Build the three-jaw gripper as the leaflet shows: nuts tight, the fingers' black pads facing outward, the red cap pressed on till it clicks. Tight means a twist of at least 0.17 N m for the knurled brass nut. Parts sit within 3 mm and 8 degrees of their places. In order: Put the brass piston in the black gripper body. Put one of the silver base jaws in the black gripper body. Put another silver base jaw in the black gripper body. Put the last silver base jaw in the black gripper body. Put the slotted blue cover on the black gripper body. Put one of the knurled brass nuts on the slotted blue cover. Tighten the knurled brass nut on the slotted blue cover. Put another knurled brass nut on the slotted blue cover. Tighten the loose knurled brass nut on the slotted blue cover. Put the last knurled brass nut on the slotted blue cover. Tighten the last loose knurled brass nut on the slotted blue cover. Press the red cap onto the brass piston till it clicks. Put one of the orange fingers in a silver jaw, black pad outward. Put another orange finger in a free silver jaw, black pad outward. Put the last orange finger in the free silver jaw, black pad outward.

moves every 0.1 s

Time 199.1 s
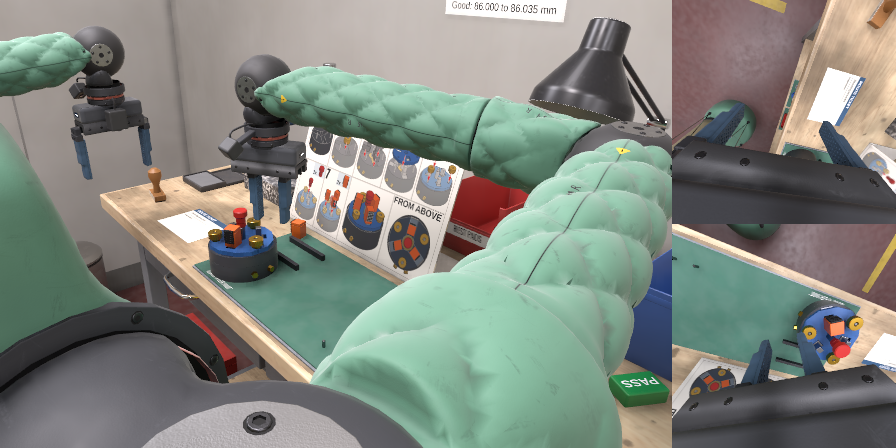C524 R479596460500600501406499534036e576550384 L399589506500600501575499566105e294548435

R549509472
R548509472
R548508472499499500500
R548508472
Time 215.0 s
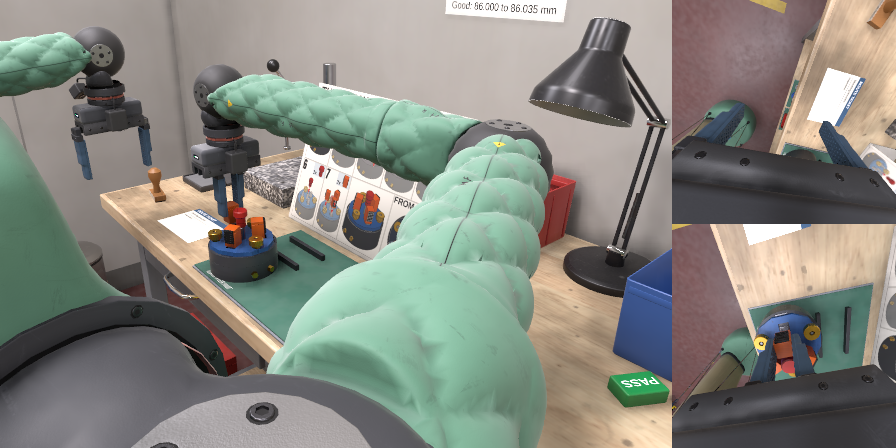C524 R455602485500600500577500564021e549553399 L399589506500600500575499566105e294547435

R500498498
hold
hold
hold
hold
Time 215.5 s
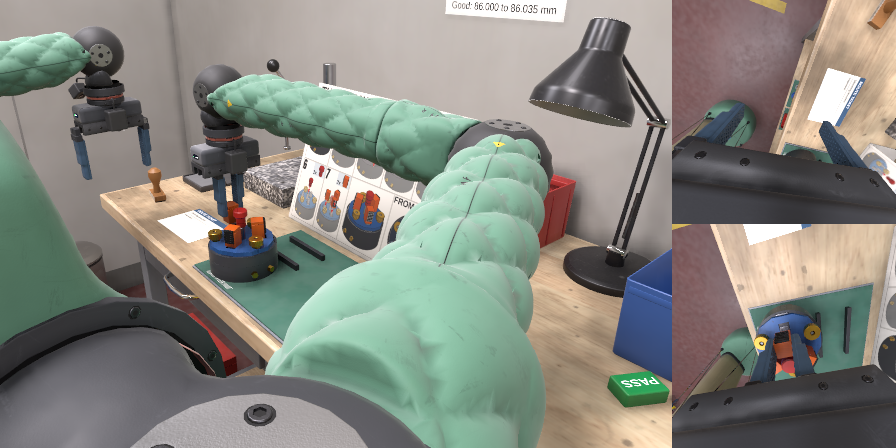C524 R455602485500600500577500564021e549553399 L399589506500600500575499566105e294547435

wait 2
R501499499
R501500500501501499500
R501502500
R501502499
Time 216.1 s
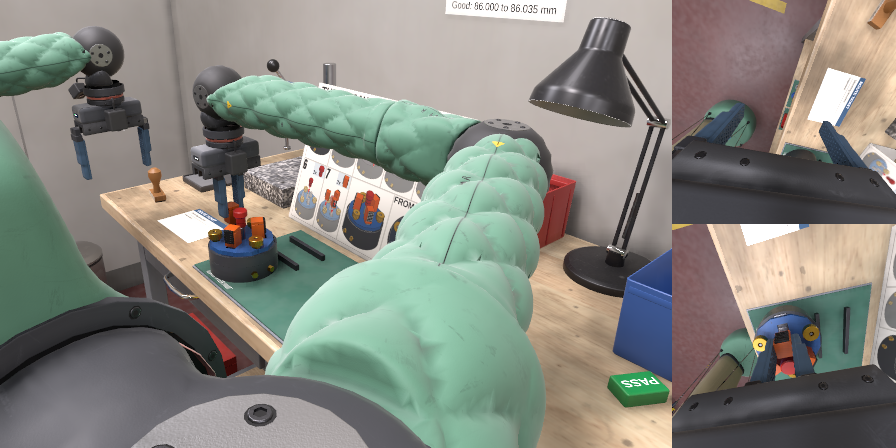C524 R455603485501600500577499563021e549553399 L399589506500600501575499566105e294547435

R501502498e494509502
R500503498
R500504498
R500504499
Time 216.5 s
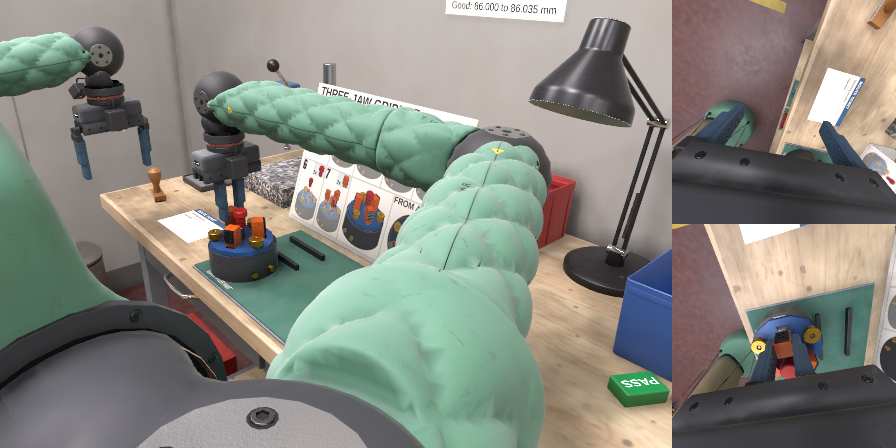C524 R455605485501600500577499563021e549555399 L399589506500600501575499566105e294547435

R500503498
R500504498
R501503498
R501502499
